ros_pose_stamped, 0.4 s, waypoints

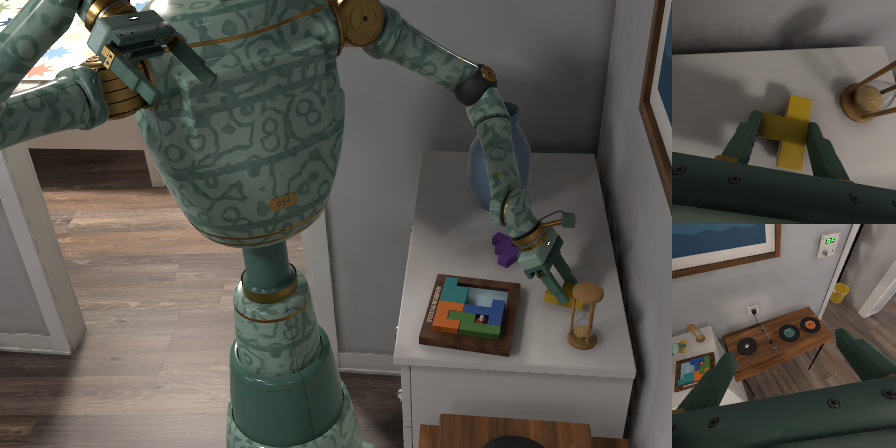R 379 -221 665, 77 34 -54, 52 -82 24, 110. L 437 469 34, 51 32 -80, 54 -84 0, 50. Base. Camera 1376 -500 1118, -74 36 -57, 49 87 -7
right_pose: {position: {x: 0.3787, y: -0.2210, z: 0.6648}, orientation: {x: -0.823, y: -0.300, z: -0.481, w: 0.029}}
right_gripper: {position: 0.1100}
left_pose: {position: {x: 0.4369, y: 0.4690, z: 0.0339}, orientation: {x: -0.911, y: -0.266, z: -0.304, w: 0.088}}
left_gripper: {position: 0.0501}
base: {forward: 0.0000, left: 0.0000, turn_left: 0.000}

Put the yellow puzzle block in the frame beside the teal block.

right_pose: {position: {x: 0.3787, y: -0.2214, z: 0.6648}, orientation: {x: -0.823, y: -0.300, z: -0.481, w: 0.029}}
left_pose: {position: {x: 0.4328, y: 0.4704, z: 0.0712}, orientation: {x: -0.891, y: -0.342, z: -0.281, w: 0.106}}
left_gripper: {position: 0.0402}
base: {forward: -0.0001, left: 0.0001, turn_left: 0.000}
